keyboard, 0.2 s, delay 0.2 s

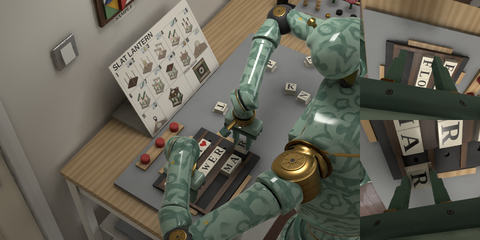R 128 1386 1064, 1 100 1, -84 0 54, 33. L -54 1336 846, 0 100 1, -81 0 59, 44. Base. Camera 1457, -4 76 64, 100 5 0

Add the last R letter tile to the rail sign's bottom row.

R> a1 f3 s1 x10
